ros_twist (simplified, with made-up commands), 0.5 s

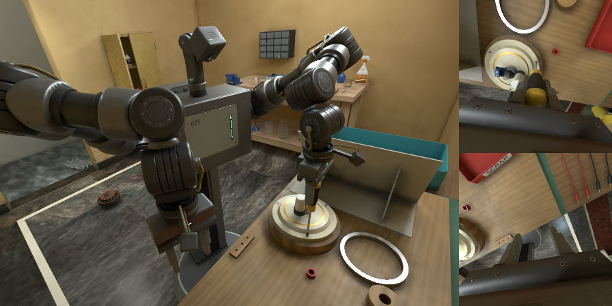R 490 -270 248, 0 0 -100, 0 -100 0, 56. L 507 78 231, 0 0 -100, 27 -96 0, 29. Base. Camera 787 -345 634, -75 46 -48, 56 83 -7

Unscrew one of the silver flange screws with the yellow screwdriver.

right_twist: {linear: {x: 0.000, y: 0.000, z: 0.000}, angular: {x: 0.00, y: 0.00, z: 0.00}}
right_gripper: {position: 0.056}
left_twist: {linear: {x: 0.001, y: -0.004, z: 0.000}, angular: {x: 0.00, y: -0.01, z: 2.15}}
left_gripper: {position: 0.000}
cmd_vel: {linear: {x: 0.000, y: 0.000}, angular: {z: 0.000}}
